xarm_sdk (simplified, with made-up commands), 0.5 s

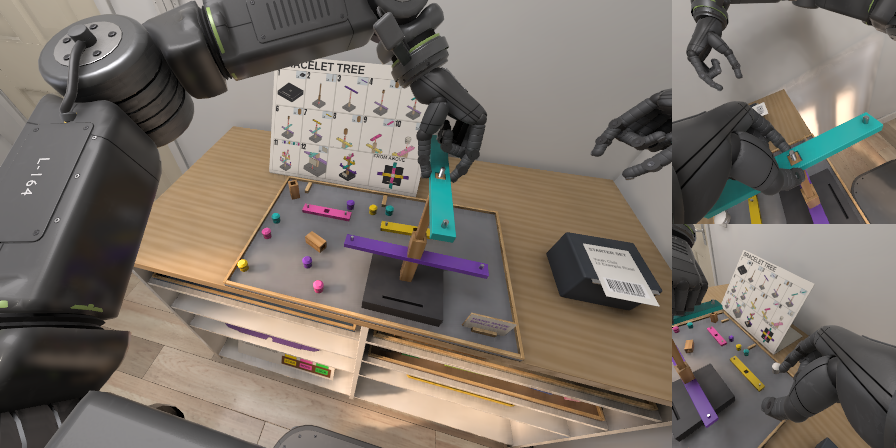R 494 -241 299, -21 45 -87, 91 43 0, 20, tips 13 16 105, 13 62 105, 5 36 62, -9 34 56, -18 33 50. L 440 -38 280, -41 0 -91, -2 100 1, 11, tips 14 -22 105, 13 -54 105, 5 -37 56, -8 -35 50, -18 -35 45. Base. Camera 130 19 493, 65 17 -74, 26 -97 0
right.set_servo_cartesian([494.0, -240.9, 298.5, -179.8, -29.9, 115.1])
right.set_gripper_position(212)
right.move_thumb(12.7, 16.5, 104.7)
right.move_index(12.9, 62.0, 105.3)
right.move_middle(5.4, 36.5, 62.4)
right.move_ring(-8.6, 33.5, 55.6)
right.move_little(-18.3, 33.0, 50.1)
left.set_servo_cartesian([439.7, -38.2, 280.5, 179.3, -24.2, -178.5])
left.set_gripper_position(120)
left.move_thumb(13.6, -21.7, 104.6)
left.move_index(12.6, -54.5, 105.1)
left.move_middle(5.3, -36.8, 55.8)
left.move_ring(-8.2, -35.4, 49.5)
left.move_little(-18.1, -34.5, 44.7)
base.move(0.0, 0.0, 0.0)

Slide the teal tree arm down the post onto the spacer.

right.set_servo_cartesian([494.1, -240.6, 298.5, -179.8, -29.9, 115.0])
right.move_thumb(12.6, 16.6, 104.7)
right.move_index(12.8, 61.8, 105.3)
right.move_middle(5.4, 36.5, 61.9)
right.move_ring(-8.6, 34.3, 54.7)
right.move_little(-18.1, 32.9, 50.1)
left.set_servo_cartesian([439.7, -39.0, 203.7, 179.4, -24.8, -178.5])
left.set_gripper_position(6)
left.move_thumb(13.7, -26.9, 103.5)
left.move_index(13.6, -49.7, 104.5)
left.move_middle(5.2, -36.8, 55.5)
left.move_ring(-8.3, -35.4, 49.6)
left.move_little(-17.5, -34.4, 44.1)
base.move(-0.1, -0.2, 0.0)
